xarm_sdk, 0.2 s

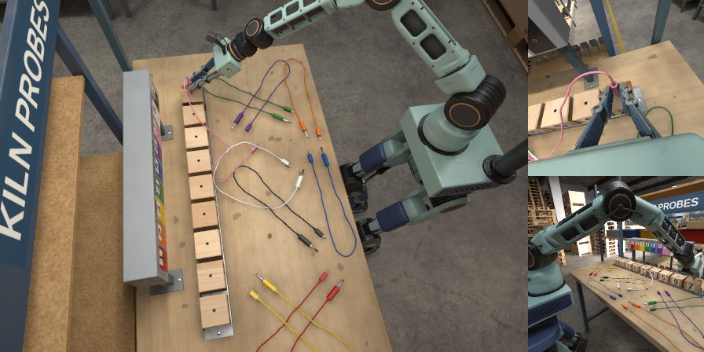R 738 -339 120, 77 0 -64, 0 -100 0, 16. Base. Camera 664 421 1008, -10 -40 -91, -99 16 4
arm.set_servo_cartesian([737.8, -338.6, 120.1, 179.7, -49.9, 0.4])
arm.set_gripper_position(98)
base.move(0.0, 0.0, 0.0)

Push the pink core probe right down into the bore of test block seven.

arm.set_servo_cartesian([740.4, -339.1, 98.5, 179.9, -49.8, 0.2])
arm.set_gripper_position(0)
base.move(-0.1, 0.0, 0.0)
